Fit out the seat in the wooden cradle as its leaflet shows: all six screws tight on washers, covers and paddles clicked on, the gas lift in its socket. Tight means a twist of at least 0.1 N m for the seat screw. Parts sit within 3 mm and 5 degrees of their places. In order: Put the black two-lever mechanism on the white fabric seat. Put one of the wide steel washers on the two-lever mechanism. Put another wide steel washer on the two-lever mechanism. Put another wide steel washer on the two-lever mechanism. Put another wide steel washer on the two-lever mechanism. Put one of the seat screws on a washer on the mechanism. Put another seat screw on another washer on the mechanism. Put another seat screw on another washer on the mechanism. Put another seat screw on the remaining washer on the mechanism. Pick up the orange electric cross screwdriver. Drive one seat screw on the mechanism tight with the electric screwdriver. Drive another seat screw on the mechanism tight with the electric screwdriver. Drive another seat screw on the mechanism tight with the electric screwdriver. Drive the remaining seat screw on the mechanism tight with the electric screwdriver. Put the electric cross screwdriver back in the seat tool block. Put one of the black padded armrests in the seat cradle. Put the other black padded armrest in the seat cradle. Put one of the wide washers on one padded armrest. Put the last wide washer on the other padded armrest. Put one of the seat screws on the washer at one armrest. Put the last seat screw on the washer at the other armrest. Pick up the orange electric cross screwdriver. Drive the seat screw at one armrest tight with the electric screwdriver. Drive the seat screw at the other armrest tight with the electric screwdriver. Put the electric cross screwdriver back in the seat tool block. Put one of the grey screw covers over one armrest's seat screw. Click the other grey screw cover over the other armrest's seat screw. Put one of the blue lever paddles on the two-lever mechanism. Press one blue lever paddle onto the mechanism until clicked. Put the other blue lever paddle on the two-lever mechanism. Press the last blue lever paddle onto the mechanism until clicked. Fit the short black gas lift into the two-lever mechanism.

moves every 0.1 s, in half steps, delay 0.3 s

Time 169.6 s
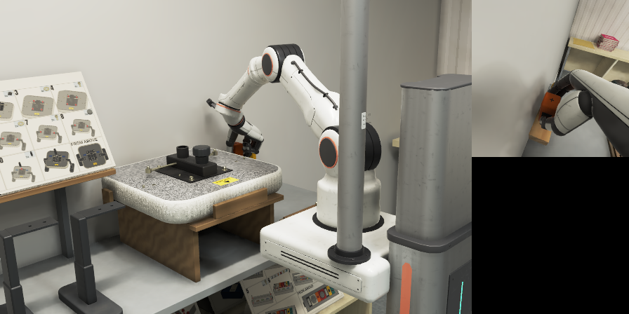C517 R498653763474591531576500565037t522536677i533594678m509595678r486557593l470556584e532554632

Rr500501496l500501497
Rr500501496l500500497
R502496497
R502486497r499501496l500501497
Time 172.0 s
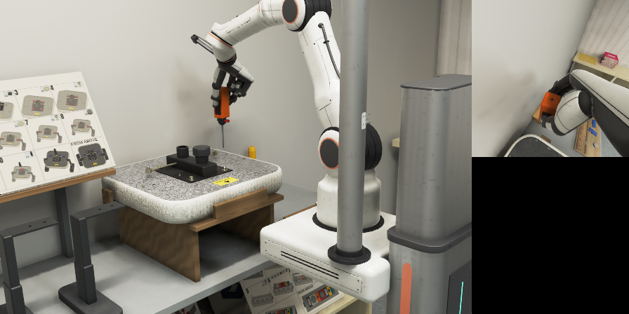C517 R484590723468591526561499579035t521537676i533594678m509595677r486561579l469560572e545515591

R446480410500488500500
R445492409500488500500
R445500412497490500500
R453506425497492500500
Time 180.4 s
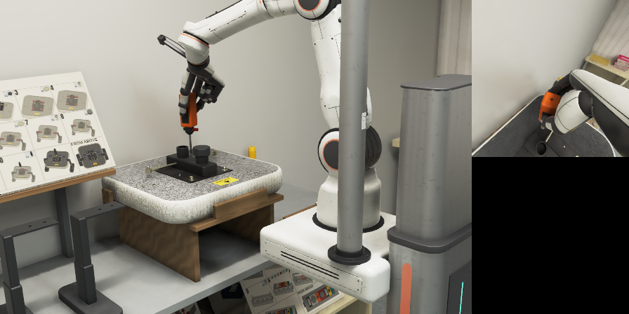C517 R461591684464591520547500588035t521538676i534594678m509595677r486561579l469560572e549510575

R503498500500500500500
Rt511539487m498478492
hold
Rt515539487m498477491
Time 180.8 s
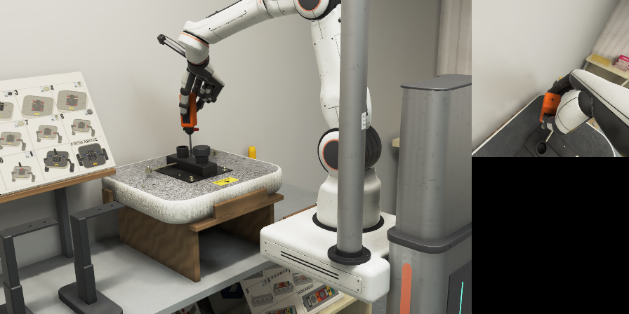C517 R461591683464591519546500589035t516538676i535593678m509597678r486561579l469560572e549510575

hold
hold
hold
hold
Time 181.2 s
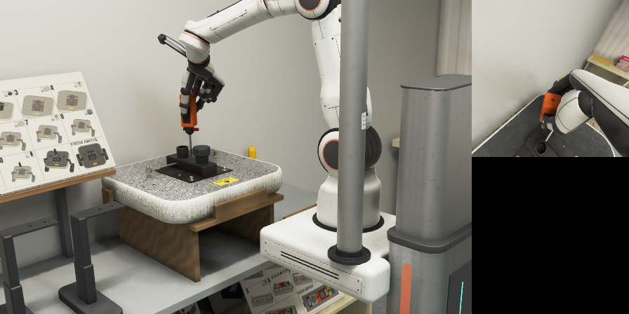C517 R461591683464591518545500589035t518538676i534593678m509596678r486561579l469560572e549510575

R503498500500500500500
R502496501500488500500
R503496502500474500500
R503496502499468502500t509541486m500482493
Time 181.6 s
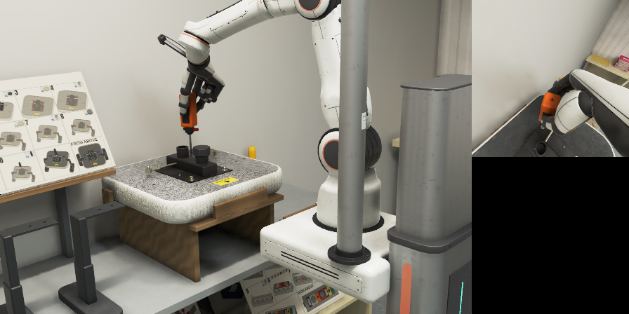C517 R461591684464591519546500589035t520537676i534593678m508595678r486561579l469560572e549510575

R504492501500468503500
R503490500500480503500
R501484498
R501478498
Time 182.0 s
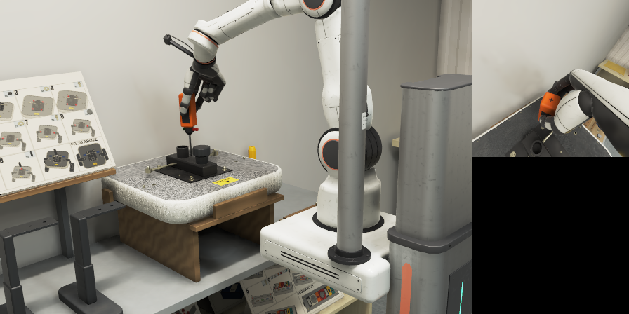C517 R461591684461592510525500597035t524537677i534593678m509593677r486561579l469560572e553510573

R501472496500502500500
R489458487500506500500t504541485
R473448476499512502500
R451448458500518500500
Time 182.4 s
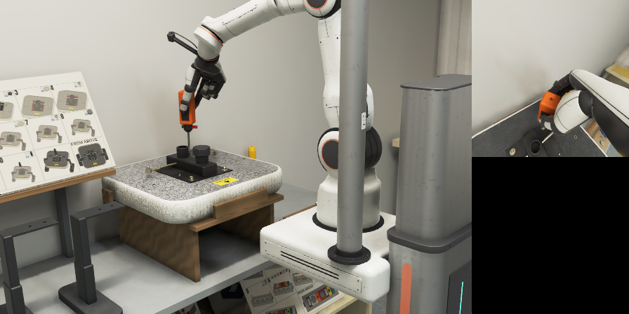C517 R461589684461591509522500597035t525537677i534594678m509593677r486561579l469560572e554509573

R436460445500520500500
R425484437500520500500
R426508438500520500500t503541485
R441528445500518500500
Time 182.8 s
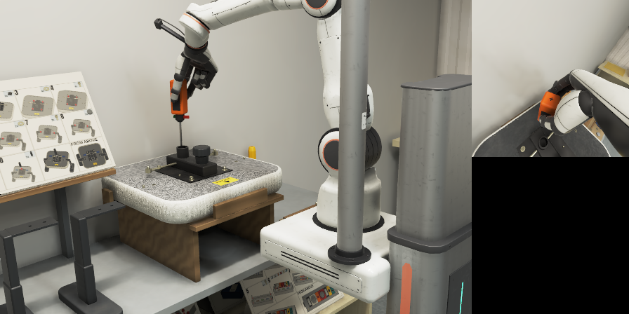C517 R453579677461591514533500595035t525537677i534594678m509593677r486561579l469560572e553509572

R459536458499514502500
R480534476499508502500
R496524492499504502500
R503510500
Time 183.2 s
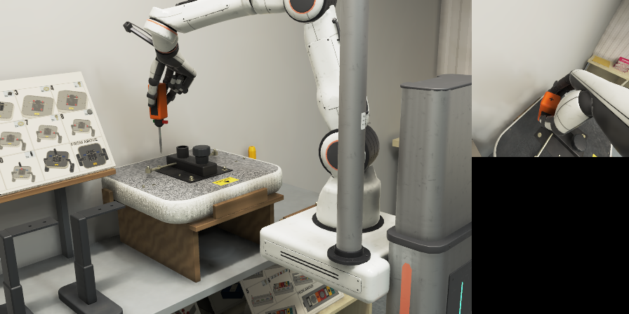C517 R438583664464591520548499588035t524537677i534594678m509593678r486561579l469560572e541512574

hold
hold
hold
R504496498t503541486
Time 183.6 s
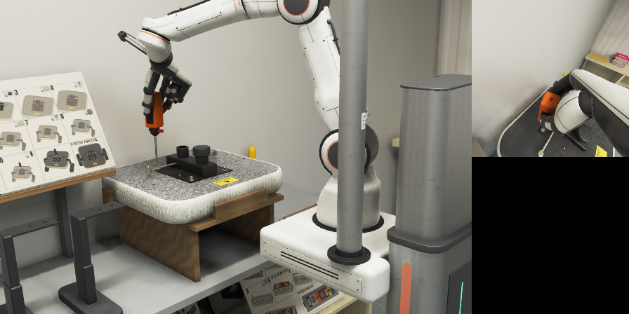C517 R437587664464591521549500587035t524537677i534594678m509593678r486561579l469560572e539513574

hold
R505496496
hold
hold
hold
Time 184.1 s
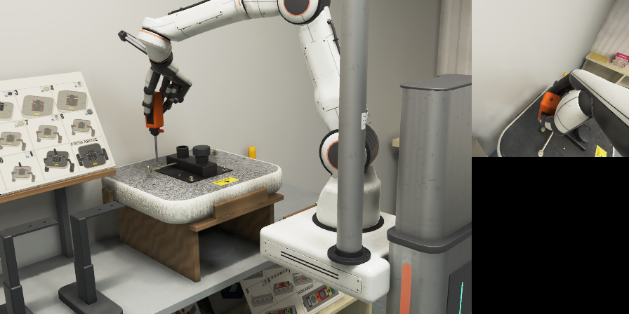C517 R437587663464591520549500587035t524537677i534593678m509593678r486561579l469560572e539513574

R506500499
R508502499t502541485
R510502497
R510502497
hold
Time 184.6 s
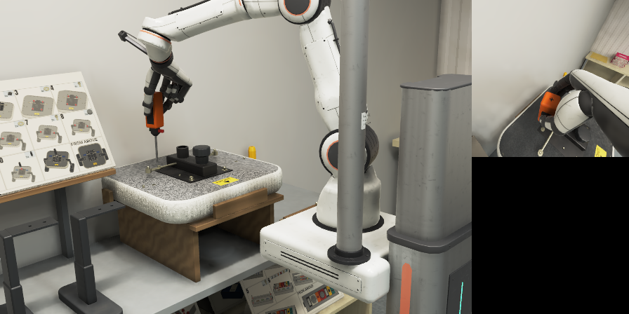C517 R438587663464591520549500587035t524537677i534593678m509593678r486561579l469560572e540512574

hold
hold
R502500497
R502504497
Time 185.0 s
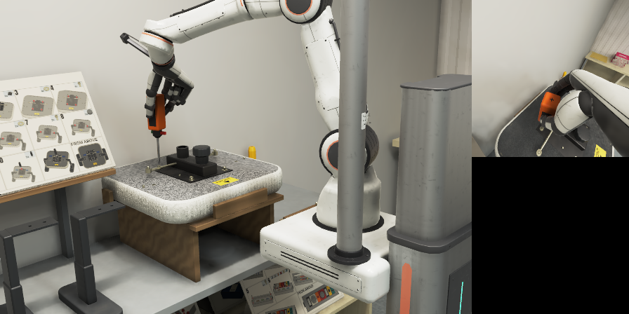C517 R439588663464591520549500587035t522537677i534593678m509594678r486561579l469560572e541512574

R502506497
R503504500
R503502500
hold
